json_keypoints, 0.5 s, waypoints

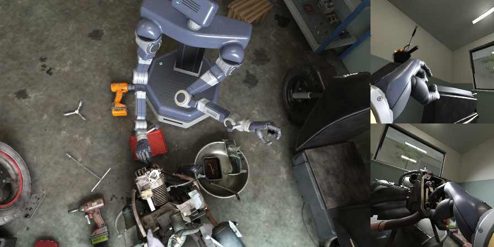R 602 -50 285, 69 58 -43, 56 -6 83, 15, tips 15 32 124, 23 62 125, 6 62 125, -10 40 66, -22 39 60. L 453 484 677, 66 75 4, 41 -31 -86, 12, tips 18 -28 106, 17 -66 108, 6 -43 74, -10 -40 66, -22 -39 60. Base. Camera 881 62 1641, -38 1 -92, -24 97 11
{"right": {"points": [518.5, -119.3, 336.7, 591.9, -48.9, 270.6, 611.6, -50.9, 299.6], "thumb": [15.0, 31.9, 124.1], "index": [23.3, 62.2, 124.9], "middle": [6.2, 61.8, 125.5], "ring": [-9.9, 39.9, 66.2], "little": [-21.6, 38.7, 59.9]}, "left": {"points": [373.8, 393.5, 672.8, 459.5, 478.6, 663.2, 446.4, 488.7, 690.9], "thumb": [17.9, -27.5, 106.1], "index": [17.5, -66.5, 107.6], "middle": [6.4, -43.0, 73.6], "ring": [-10.0, -40.2, 65.8], "little": [-21.5, -38.9, 59.6]}, "base": [0.0, 0.0, 0.000]}

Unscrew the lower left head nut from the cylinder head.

{"right": {"points": [517.4, -116.9, 336.6, 588.6, -39.1, 276.6, 613.5, -56.5, 293.7], "thumb": [15.1, 31.6, 124.2], "index": [23.3, 62.3, 124.8], "middle": [6.2, 61.9, 125.5], "ring": [-9.9, 39.9, 65.6], "little": [-21.4, 38.7, 59.9]}, "left": {"points": [374.0, 393.4, 672.7, 459.8, 478.3, 662.9, 446.5, 488.7, 691.1], "thumb": [17.8, -27.5, 106.0], "index": [17.4, -66.6, 107.6], "middle": [6.4, -43.9, 73.0], "ring": [-10.0, -40.1, 65.8], "little": [-21.6, -39.0, 60.0]}, "base": [0.1, -0.1, 0.000]}
